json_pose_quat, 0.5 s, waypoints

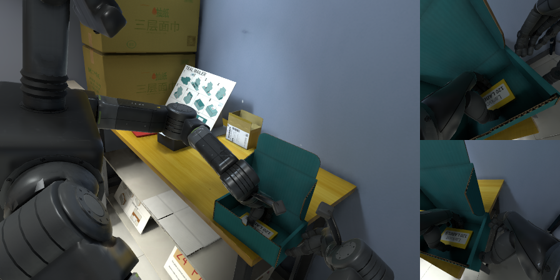R 557 -198 49, -20 65 -73, 97 24 -5, 64, tips 14 7 124, 21 87 125, 4 86 125, -12 87 121, -27 90 109. L 519 -82 20, 0 0 -100, -95 -30 -1, 53, tips 15 -13 124, 21 -81 126, 3 -81 126, -12 -80 122, -27 -77 109. Base. Camera 93 -500 549, 45 78 -43, 88 -46 10
{"right": {"position": [0.557, -0.198, 0.049], "rotation": [0.301, -0.580, -0.728, -0.208], "gripper": 0.064, "thumb": [0.014, 0.007, 0.124], "index": [0.021, 0.087, 0.125], "middle": [0.004, 0.086, 0.125], "ring": [-0.012, 0.087, 0.121], "little": [-0.027, 0.090, 0.109]}, "left": {"position": [0.519, -0.082, 0.020], "rotation": [0.002, -0.805, 0.593, -0.001], "gripper": 0.053, "thumb": [0.015, -0.013, 0.124], "index": [0.021, -0.081, 0.126], "middle": [0.003, -0.081, 0.126], "ring": [-0.012, -0.080, 0.122], "little": [-0.027, -0.077, 0.109]}, "base": [0.000, 0.000, 0.000]}

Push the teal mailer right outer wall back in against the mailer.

{"right": {"position": [0.552, -0.136, 0.050], "rotation": [0.301, -0.580, -0.728, -0.209], "gripper": 0.066, "thumb": [0.016, 0.005, 0.124], "index": [0.021, 0.086, 0.125], "ring": [-0.012, 0.088, 0.121]}, "left": {"position": [0.515, -0.019, 0.019], "rotation": [0.000, -0.806, 0.592, 0.000], "gripper": 0.039, "thumb": [0.015, -0.031, 0.121], "index": [0.020, -0.072, 0.125], "middle": [0.003, -0.076, 0.125], "ring": [-0.013, -0.077, 0.121]}}
